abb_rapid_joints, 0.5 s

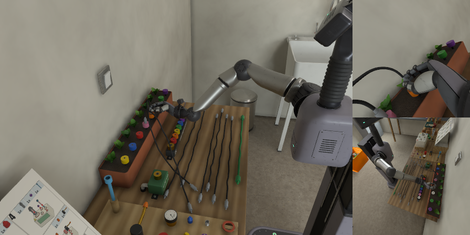R joints 106 30 31 79 -9 54 54, 725 -205 139, 88 47 -5, 47 -88 2, 6, tips 14 29 104, 21 47 106, 7 49 106, -9 36 47. Torso joints 730. Base. Camera 325 809 808, 22 -80 -56, -97 -24 -5
MoveAbsJ [106.0,29.5,30.7,78.8,-8.8,53.8,54.3], vmax, fine, tool0;
g_MoveTo 5.9;
Set_thumb [13.6,29.3,104.1];
Set_index [21.4,46.5,105.8];
Set_middle [6.9,49.0,105.9];
Set_ring [-8.5,35.8,47.4];
Set_torso [729.8];
Set_base [0.0,0.0,0.0];

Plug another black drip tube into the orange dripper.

MoveAbsJ [123.6,14.6,16.4,77.0,55.0,32.2,4.7], vmax, fine, tool0;
g_MoveTo 23.3;
Set_thumb [12.2,21.6,104.1];
Set_index [19.7,57.2,104.6];
Set_middle [5.1,56.7,104.7];
Set_ring [-8.5,34.1,55.5];
Set_base [0.0,-0.2,0.0];
